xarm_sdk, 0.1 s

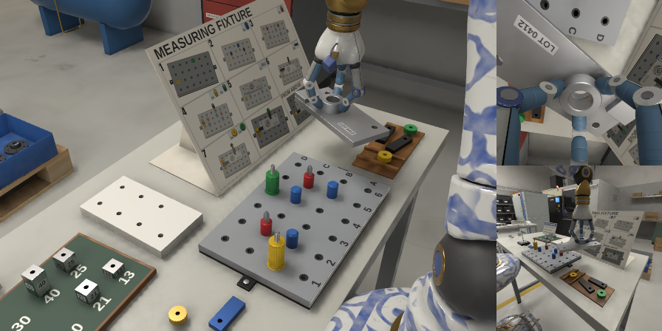R 402 -338 137, 1 1 -100, 95 -30 1, 37, tips 0 -25 145, 24 13 146, -23 13 145. Base. Camera 85 442 593, 45 -67 -60, -83 -55 -1
arm.set_servo_cartesian([401.7, -337.7, 137.0, 179.6, -0.6, 72.6])
arm.set_gripper_position(219)
arm.move_thumb(0.0, -25.1, 145.4)
arm.move_index(23.8, 13.2, 145.5)
arm.move_middle(-23.1, 13.3, 145.2)
base.move(0.0, 0.0, 0.0)

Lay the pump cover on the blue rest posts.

arm.set_servo_cartesian([396.3, -316.4, 139.8, 179.6, -0.6, 85.6])
arm.set_gripper_position(132)
arm.move_thumb(0.0, 1.7, 131.2)
arm.move_index(-10.6, -6.5, 122.7)
arm.move_middle(10.4, -3.9, 124.2)
base.move(-0.1, 0.0, 0.0)
